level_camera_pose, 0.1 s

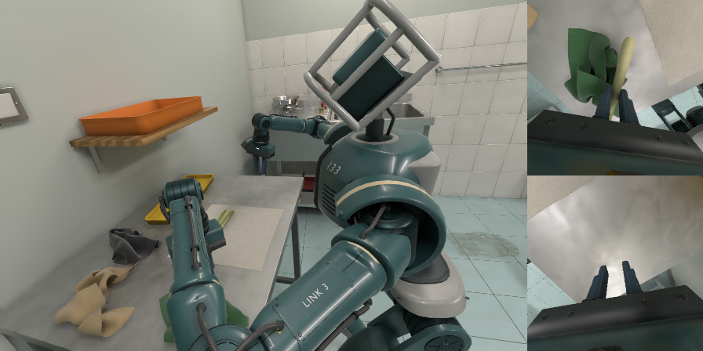R -59 419 954, -14 99 4, -84 -14 53, 26. L -176 424 407, 0 100 0, 87 0 49, 15. Base. Camera 1330, -4 42 91, 99 10 0
R485605488486599504416486553026 L456606352500600500587500549015 B500500500

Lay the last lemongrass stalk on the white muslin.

R485605488486599505416486553026 L456606352500600500587500549010 B493495466
